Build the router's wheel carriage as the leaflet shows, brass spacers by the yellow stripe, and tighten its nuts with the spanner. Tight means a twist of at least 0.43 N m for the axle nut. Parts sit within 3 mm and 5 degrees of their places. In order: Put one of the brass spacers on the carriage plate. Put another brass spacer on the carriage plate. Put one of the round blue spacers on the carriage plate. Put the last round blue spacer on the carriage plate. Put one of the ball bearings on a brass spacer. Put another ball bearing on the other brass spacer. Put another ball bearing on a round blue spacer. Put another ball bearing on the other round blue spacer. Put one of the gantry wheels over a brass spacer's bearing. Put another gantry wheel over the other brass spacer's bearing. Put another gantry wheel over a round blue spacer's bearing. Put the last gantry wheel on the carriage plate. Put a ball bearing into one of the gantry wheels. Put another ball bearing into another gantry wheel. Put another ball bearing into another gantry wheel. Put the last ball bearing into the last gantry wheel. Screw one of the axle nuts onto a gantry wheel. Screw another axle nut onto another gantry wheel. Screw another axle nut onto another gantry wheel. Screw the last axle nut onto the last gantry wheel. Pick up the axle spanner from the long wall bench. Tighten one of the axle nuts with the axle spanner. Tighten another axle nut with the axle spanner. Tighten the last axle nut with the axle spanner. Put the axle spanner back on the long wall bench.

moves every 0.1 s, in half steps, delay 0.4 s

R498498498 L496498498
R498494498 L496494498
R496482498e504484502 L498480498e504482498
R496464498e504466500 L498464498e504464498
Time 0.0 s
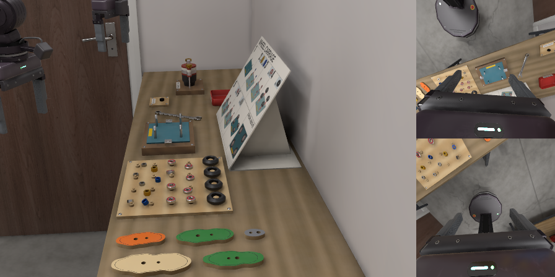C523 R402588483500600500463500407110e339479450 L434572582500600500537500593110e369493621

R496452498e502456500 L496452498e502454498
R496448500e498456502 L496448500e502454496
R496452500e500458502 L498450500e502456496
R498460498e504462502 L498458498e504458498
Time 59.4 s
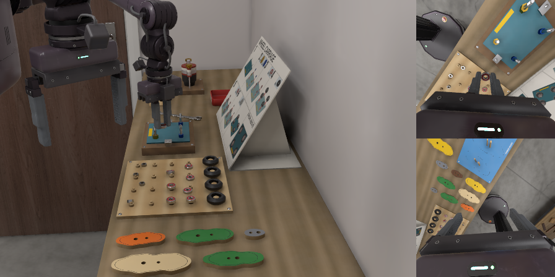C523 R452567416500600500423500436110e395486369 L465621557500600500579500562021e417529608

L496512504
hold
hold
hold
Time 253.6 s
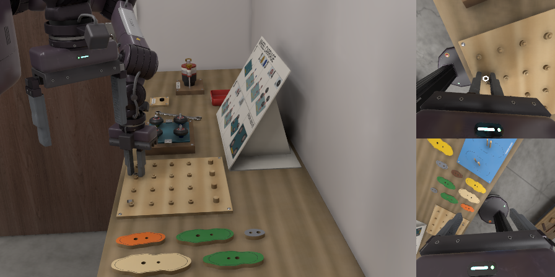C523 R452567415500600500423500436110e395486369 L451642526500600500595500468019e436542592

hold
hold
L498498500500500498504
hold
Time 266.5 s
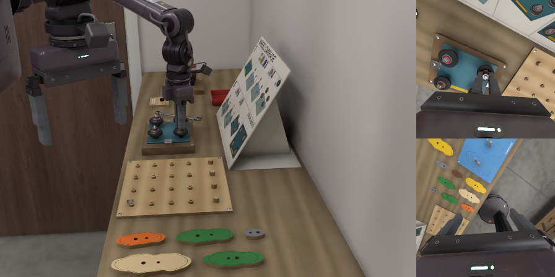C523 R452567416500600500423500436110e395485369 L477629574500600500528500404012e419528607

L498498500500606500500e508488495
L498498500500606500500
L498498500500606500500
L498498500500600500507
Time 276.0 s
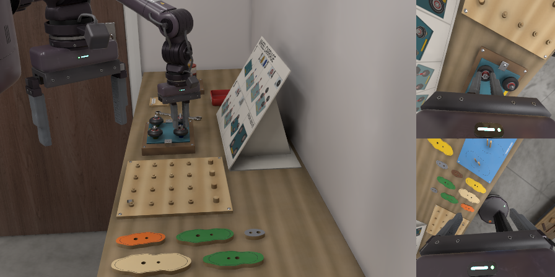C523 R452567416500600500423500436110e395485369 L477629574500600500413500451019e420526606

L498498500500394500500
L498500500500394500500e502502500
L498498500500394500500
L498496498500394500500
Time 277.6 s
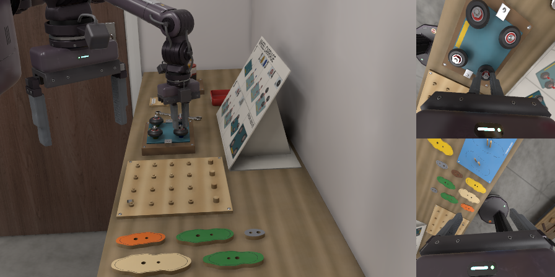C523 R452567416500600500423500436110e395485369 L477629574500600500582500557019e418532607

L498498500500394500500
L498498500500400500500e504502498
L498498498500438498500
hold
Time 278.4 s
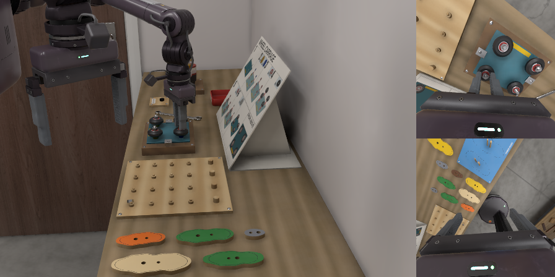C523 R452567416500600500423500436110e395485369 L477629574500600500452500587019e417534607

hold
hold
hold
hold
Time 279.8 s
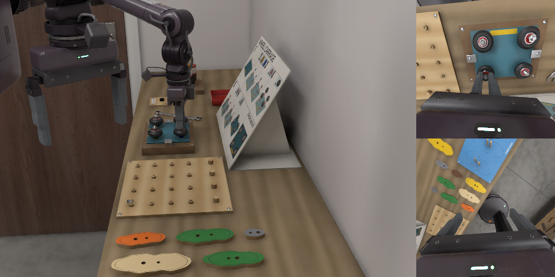C523 R452567416500600500423500436110e395485369 L477629574500600500521500598012e417533607

L498500498500608500500
L498500496500606500500
L498500496500606500500e510492495
L498500496500606500500
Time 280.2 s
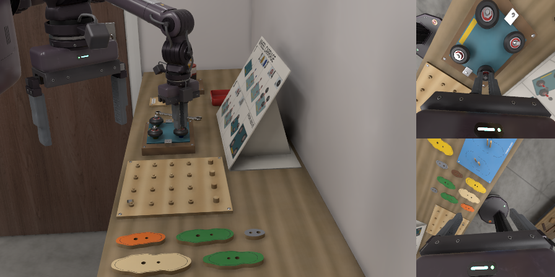C523 R452567416500600500423500436110e395485369 L477629574500600500585500553012e418532607

L498500496500606500500
L498500496500606500500
L496500496498606500500e506490498
L496500498498606500500
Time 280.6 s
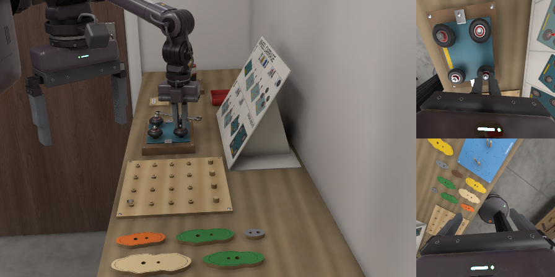C523 R452567416500600500423500436110e395485369 L477629574500600500597500475012e418530607

L496500498500606500500
L496500498500606500500
L496500498500606500500
L496500498500606500500e506490496
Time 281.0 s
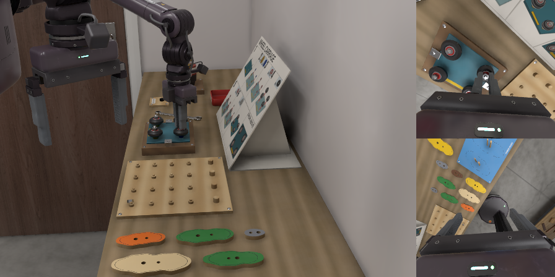C523 R452567416500600500423500436110e395485369 L477629574500600500549500413012e419529607

L496500498500606500500
L496500498500606500500
L496500498500606500500
L496500498500606502500e512488493
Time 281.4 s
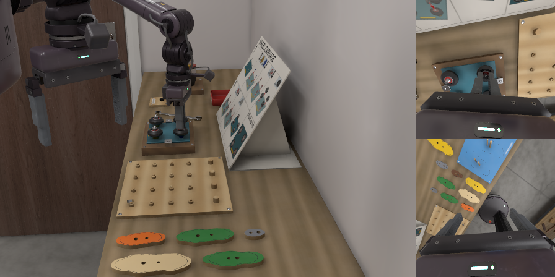C523 R452567416500600500423500436110e395485369 L477629574500600500471500404012e419528606

L498498498500600502507
L498498498500562500500
hold
L498498498500502500500
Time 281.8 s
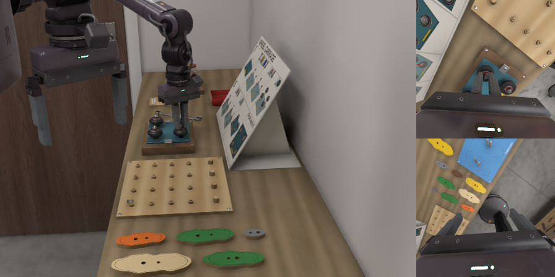C523 R452567416500600500423500436110e395485369 L477629574501600500411501455012e420526606

L498498500
hold
hold
hold
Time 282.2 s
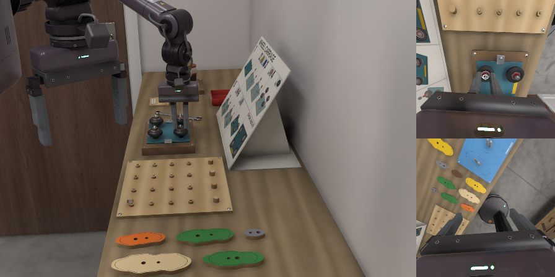C523 R452567416500600500423500436110e395485369 L477629573500600500400500501019e420524606

L498498500500458500500
L498498500500416500500
L498500500500400500500
L498500498500400500500e504502498
L498498498500400498500
L498498498500400498500
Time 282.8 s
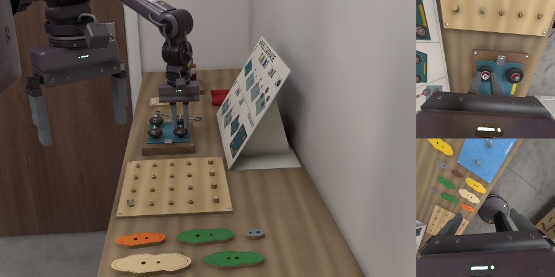C523 R452567416500600500423500436110e395485369 L477629574500600500401500488019e420525606

L496498500500400500500
L498498500500400500500
L498498498500398500500
L498498498500398500500e506504498
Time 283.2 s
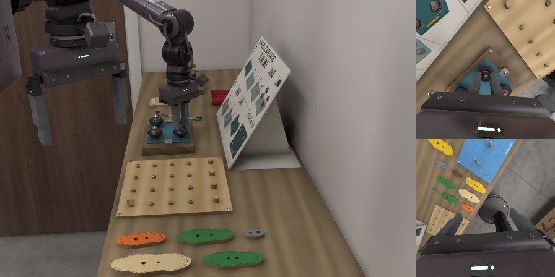C523 R452567416500600500423500436110e395485369 L478629573500600500436500423019e420526606

L498498500500400500500
L498498500500400500500
L498500500500400500500
L498498498500400500500
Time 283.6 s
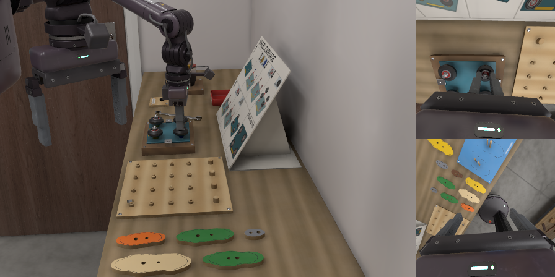C523 R452567416500600500423500436110e395485369 L477629573500600500507500400019e419529607

L498498498500400500500e506500498
L498498500500400500500
L498498498500400500500
L496498498500400500500
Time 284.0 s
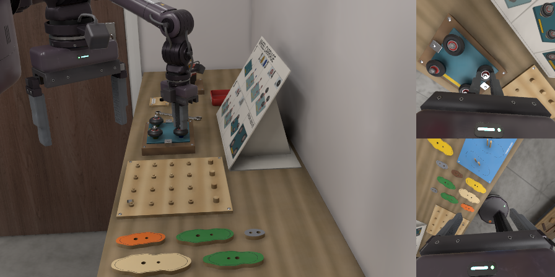C523 R452567416500600500423500436110e395485369 L477629574500600500574500433019e418530607

L498498500500400500500
L498498500500400500500
L498500500500398500500
L498500498500406500500e504502498
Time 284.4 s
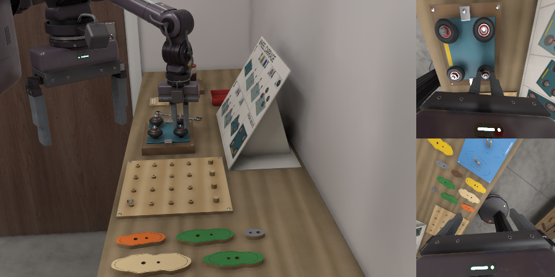C523 R452567416500600500423500436110e395485369 L477629574500600500600500503019e418531607

L498498498500442500500
L498498498500480500500
hold
L498498500500500500490
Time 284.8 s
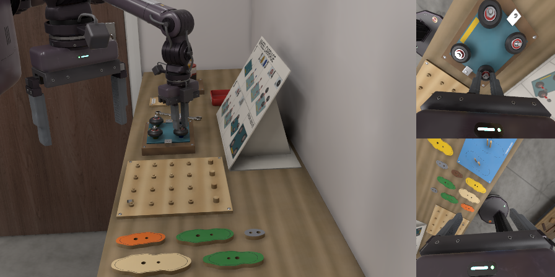C523 R452567416500600500423500436110e395485369 L477629574500600500570500571019e417533607

hold
hold
hold
hold
hold
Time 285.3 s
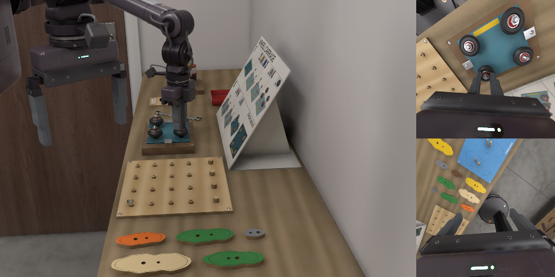C523 R452567416500600500423500436110e395485369 L477630574500600500549500587019e418532607

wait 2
L498498498500544500500
L498498498500588500500
L498498498500602500500
L498498496500604500500
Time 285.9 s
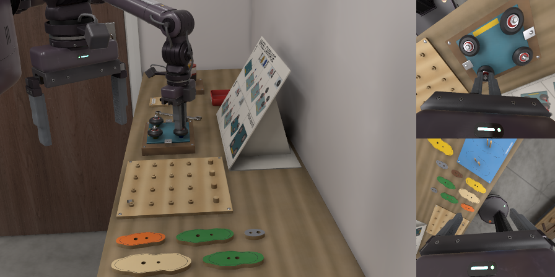C523 R452567416500600500423500436110e395485369 L477629574500600500549500587012e418532607

L498498496500604500500e510492495
L498498496500604500500
L498498496500602500500
L498498496500602500500
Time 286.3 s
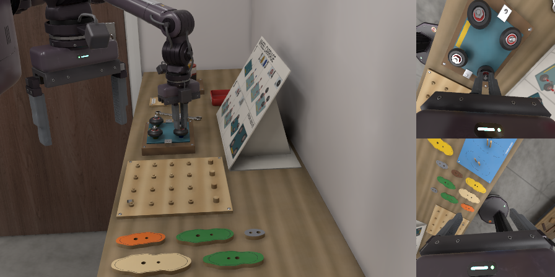C523 R452567416500600500423500436110e395485369 L477630574500600500591500543012e418532607

L498498496500604500500e506488498
L496498496500604500500
L496498496500604500500
L496498496498604500500
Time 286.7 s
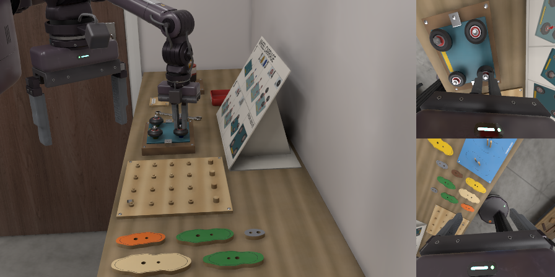C523 R452567416500600500423500436110e395485369 L477630574500600500594500466012e418531607

L496498498500604500500
L496498498500604500500e510488497
L496498498500604500500
L496498498500602502500
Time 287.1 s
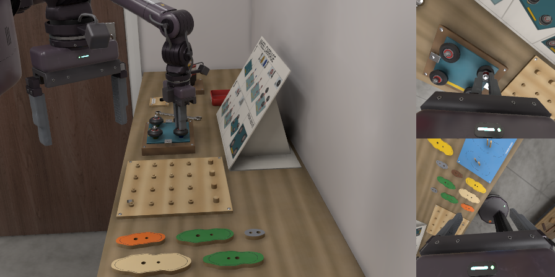C523 R452567416500600500423500436110e394486369 L477630574500600500543500410012e419529607

L496498498500602502500
L496498498500604500500
L496498498500604500500
L496498498500602500500e510488493
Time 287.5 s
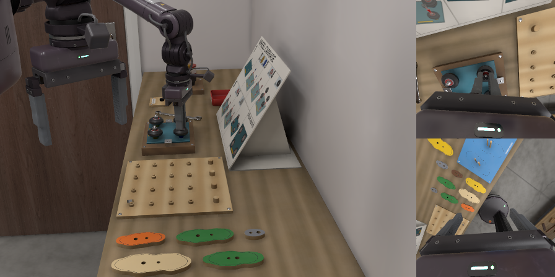C523 R452567416500600500423500436110e394485369 L478630574501600500466500406012e419527606

L496498498500602500500
L498498498500596500507
L498498498500560500500
L498498498500522500500
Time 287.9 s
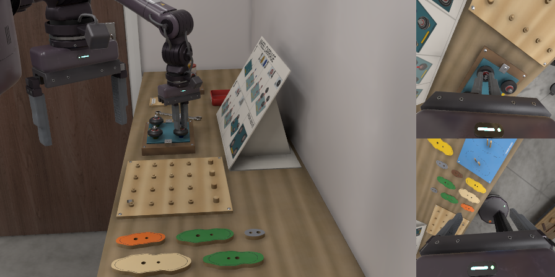C523 R452567416500600500423500436110e395485369 L477630574500600500410500457012e420526606

hold
hold
hold
hold
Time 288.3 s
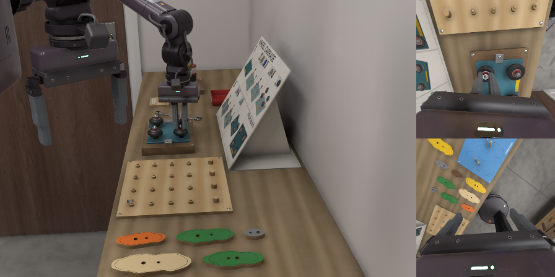C523 R452567416500600500423500436110e395485369 L477630574500600500401500512012e420524606

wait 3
L496498502
hold
L498498500
hold
hold
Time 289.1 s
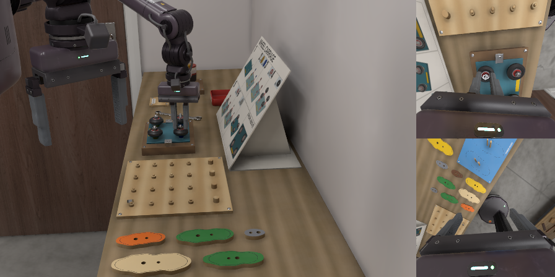C523 R452567416500600500423500436110e395485369 L477630573500600500401500512019e421524606

L498498500500460500500
L498498500500422500500
L498498498500410500500
L498500498500408500500e504502498
L498498500500408500500
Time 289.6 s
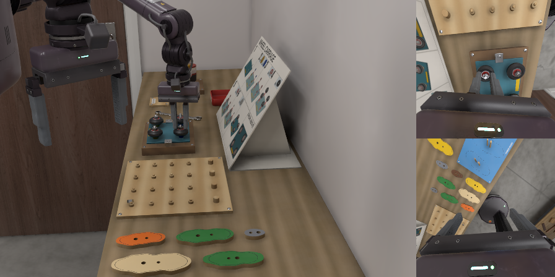C523 R452567416500600500423500436110e395485369 L477630574500600500400500508019e420524606

L498498498500414500500
L498498498500448500500
L498498500502482500500
hold
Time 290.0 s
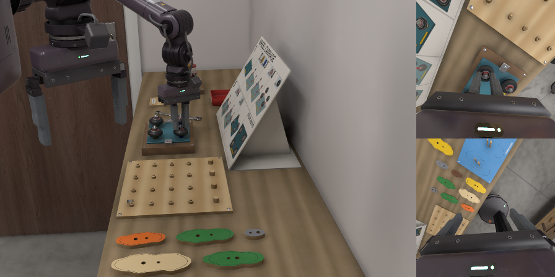C523 R452567416500600500423500436110e395485369 L477630574500600500418500443019e420526606

L498498498500500498490
hold
hold
hold
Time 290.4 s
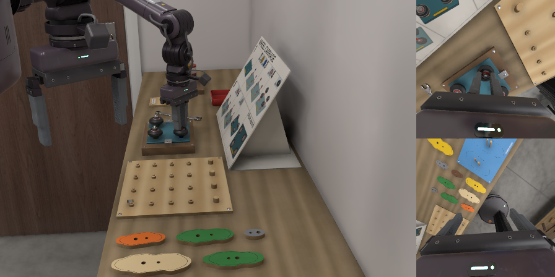C523 R452567416500600500423500436110e395485369 L477630574500600500440500420019e420527606

hold
hold
hold
L498498498500500500507
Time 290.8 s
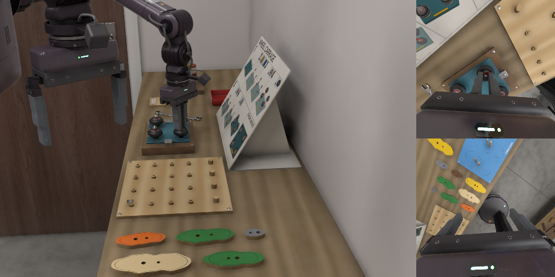C523 R452567416500600500423500436110e395485369 L477630574500600500440500420012e419527606

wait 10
L498498498500506500500
L498498498500510500510
L498498498500508500507
hold
hold
hold
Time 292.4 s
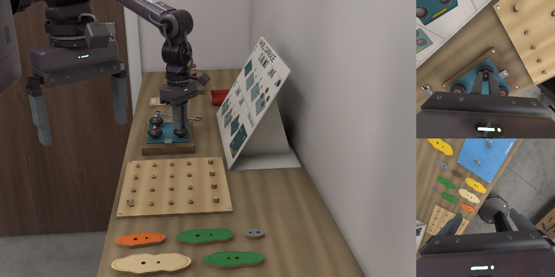C523 R452567416500600500423500436110e395485369 L477630574500600500438500421012e419527606

hold
hold
hold
hold
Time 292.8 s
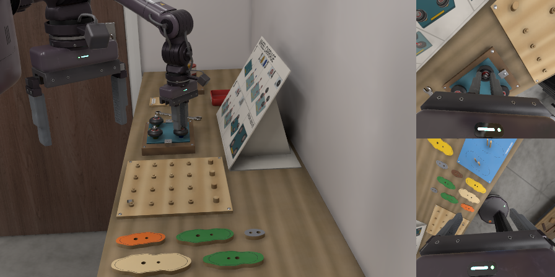C523 R452567416500600500423500436110e395485369 L477630574500600500436500423019e420527606

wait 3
L496480494500494500500
L493462484500486500500
L483462453500462500500
L470474420500436500500
L467486400500420500500e535498478
L464494392500414500500e548502467
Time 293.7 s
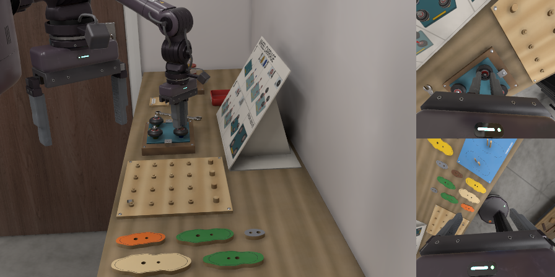C523 R452567416500600500423500436110e395485369 L477627573500600500439500421019e419526606

L462498388500412500500e553506462
L462500388500410500500e559512456
L462498388500408500500e564512445
L460498387498406500500e566516433
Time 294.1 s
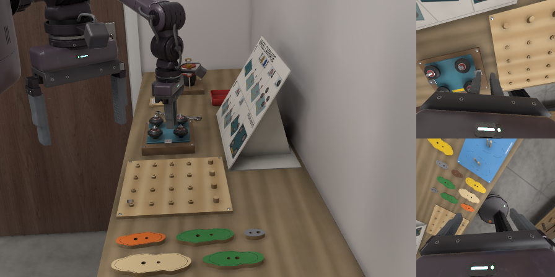C523 R452567416500600500423500436110e395485369 L471622555501600500483500401019e422526605

L460498385498406500500
L462500384500406500500
L462506386500406500500e563506401
L462514390498408500500e558478388
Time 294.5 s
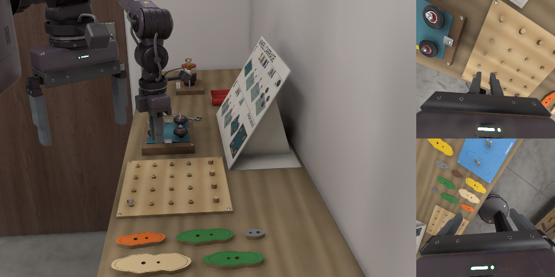C523 R452567416500600500423500436110e395485369 L463622531500600501549500413019e434527595

L470530410498416500500e543484399
L475546434500428500500e527516424
L483550463500448500500
L493544486498466500500
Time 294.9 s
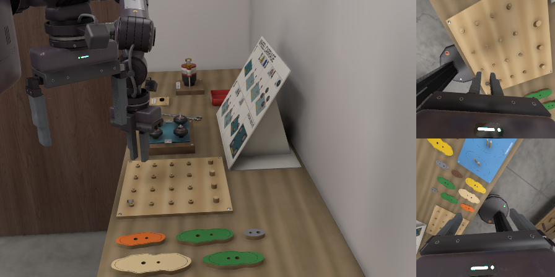C523 R452567415500600500423500436110e395485369 L455623505500600500594500465019e448531577

L498526500498482500500
hold
L498500502
hold
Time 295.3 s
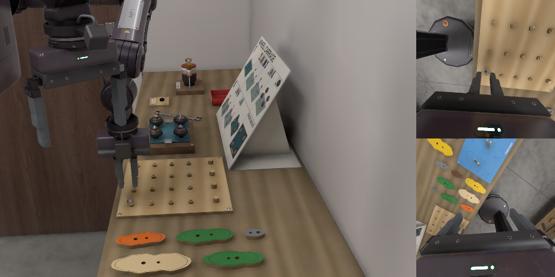C523 R452567415500600500423500436110e395485369 L451633492500600501599500512019e455533559

hold
hold
hold
hold
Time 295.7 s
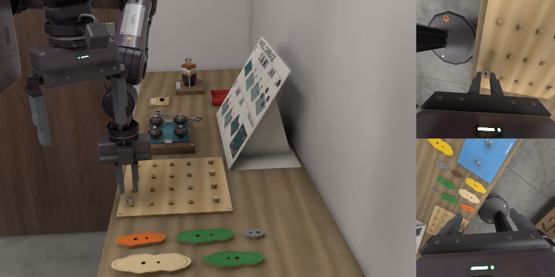C523 R452567415500600500423500436110e395485369 L451635492500600500599500517019e455535559

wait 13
L498514504
L498528504
L498530502
L500522502500498498500
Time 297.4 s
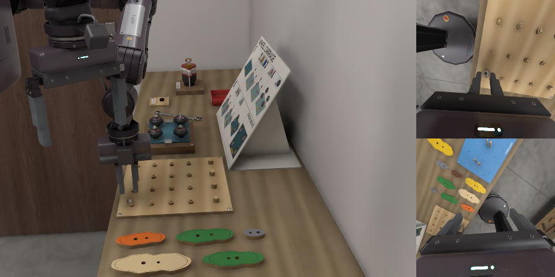C523 R452567415500600500423500436110e395485369 L451635492500600500599500516019e455535559

L498512502
hold
hold
L498498502500500500491
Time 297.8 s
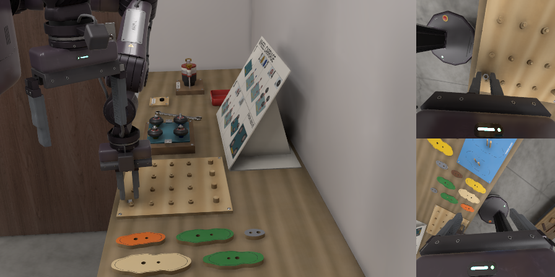C523 R452567415500600500423500436110e395485369 L451640492500600500599500516019e455538558

hold
hold
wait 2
L498500502
hold
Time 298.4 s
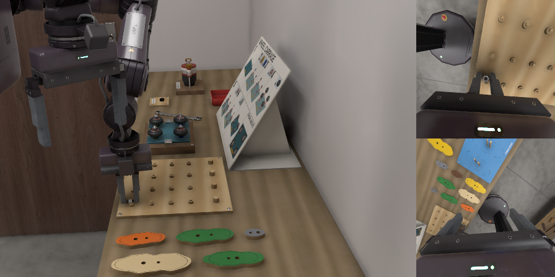C523 R452567415500600500423500436110e395485369 L451642492500600501599500517019e455539558

hold
L496500504
L497498508
L495498510
L493498513
L493500513
L495500508498500500510
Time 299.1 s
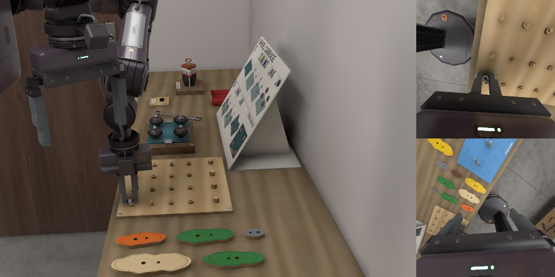C523 R452567415500600500423500436110e395485369 L451642493500600500599500517014e455539558

L496500504498500500507
L498500502500500500500
hold
hold
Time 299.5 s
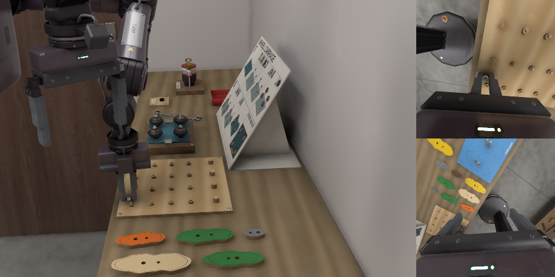C523 R452567415500600500423500436110e395485369 L450642495500600500599500517014e454539560

hold
hold
L498498502
hold
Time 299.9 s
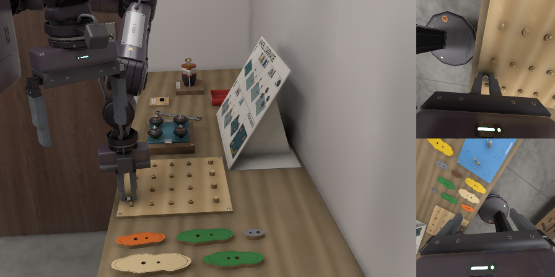C523 R452567415500600500423500436110e395485369 L450642495500600500599500517014e454539561

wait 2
L500500498500472500500
L500500494500442500500e500510496
L497500492500432500500
L499500492500438500486
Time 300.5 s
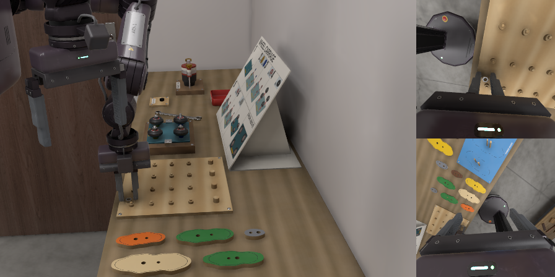C523 R452567415500600500423500436110e395485369 L450642495500600500599500517021e454539561

L498500498500460500500
hold
hold
hold
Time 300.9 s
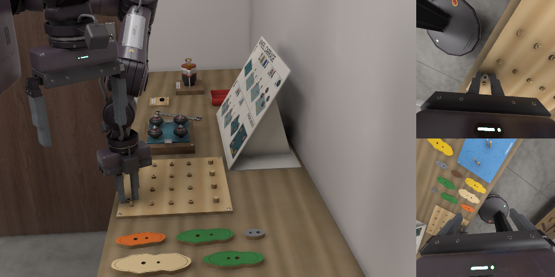C523 R452567415500600500423500436110e395485369 L450642493500600500584500554021e454541560

hold
hold
L500500500500500500504
hold
